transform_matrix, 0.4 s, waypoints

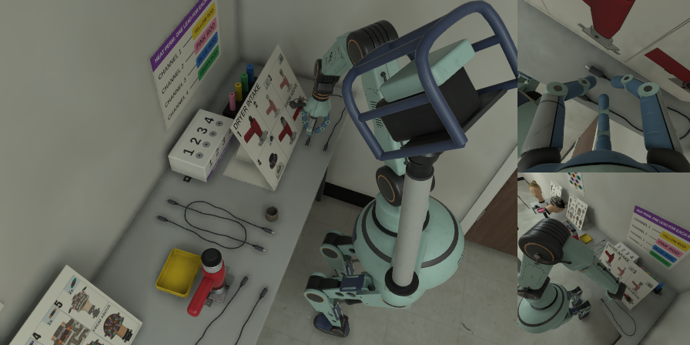R 302 -257 53, 6 16 -99, 3 -99 -16, 26, tips 0 -21 147, 18 10 147, -18 10 147. Base. Camera 53 814 1276, 23 -54 -81, -92 -39 0
matrix: 0.998 0.035 0.058 0.302 0.025 -0.987 0.157 -0.257 0.062 -0.156 -0.986 0.053; gripper: 0.026; thumb: 0.000 -0.021 0.147; index: 0.018 0.010 0.147; middle: -0.018 0.010 0.147
base: 0.000 0.000 0.000

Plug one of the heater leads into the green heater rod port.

matrix: 0.997 0.034 0.063 0.302 0.024 -0.988 0.154 -0.257 0.067 -0.152 -0.986 0.038; gripper: 0.027; index: 0.019 0.010 0.147; middle: -0.019 0.010 0.147
